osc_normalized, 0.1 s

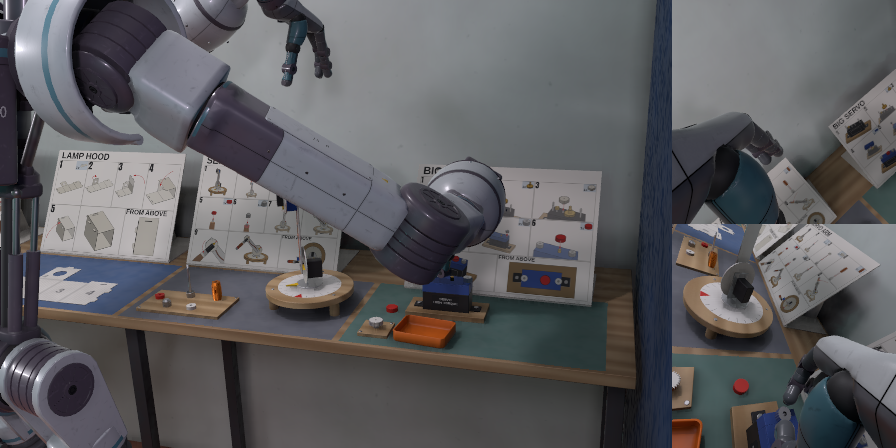R 675 -358 83, -2 -1 -100, 42 91 -2, 10, tips 24 37 133, 27 79 136, 9 55 85. L 636 -95 513, 0 0 -100, -100 0 0, 119, tips 21 14 152, 30 -130 154, 6 -130 154. Base. Camera -726 -1016 704, 80 51 -31, 52 -85 -5

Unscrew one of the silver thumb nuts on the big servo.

[-0.007, -0.002, 0.001, 0.000, 0.003, -0.258, 0.84, 0.000, 0.000, 0.000, 0.000, 0.000, 0.000, 0.000, -0.008, 0.010, 0.000, 0.000, 0.000, 0.000, 0.000, 0.000, -1.00, 0.000, 0.000, 0.000, 0.000, 0.000, 0.000, 0.000, 0.000, 0.000, 0.000, 0.000, 0.000]
